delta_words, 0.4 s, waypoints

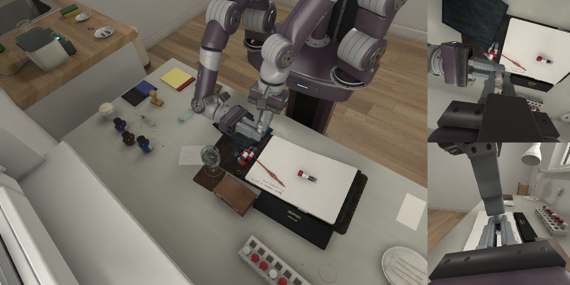R 58 619 459, 80 9 -59, -57 -23 -79, 15. L 65 576 465, -17 97 -14, 83 6 -56, 19. Camera 768, -11 81 58, 99 14 0

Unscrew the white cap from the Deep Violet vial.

R near 1 tipaway 0 close 15 L right 0 tipaway 6 ccw 32 tipleft 5 close 19
